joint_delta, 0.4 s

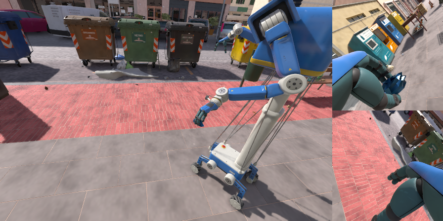R joints 29 59 -27 126 41 -85 52, 528 -223 1266, 0 0 -100, 100 0 0, 96, tips 15 -12 123, 21 106 124, 4 106 125. L joints -43 12 16 108 -43 -61 96, 138 590 1008, 0 42 -91, 0 -91 -42, 33, tips 15 -22 124, 21 -70 125, 4 -69 125. Torso joints 929. Base. Camera -181 1186 1512, 59 -59 -56, -68 -73 5

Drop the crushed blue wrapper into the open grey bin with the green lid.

R499501501499501501499500 L500500500501499499500485t501494499i500506499m500501499 B373492535
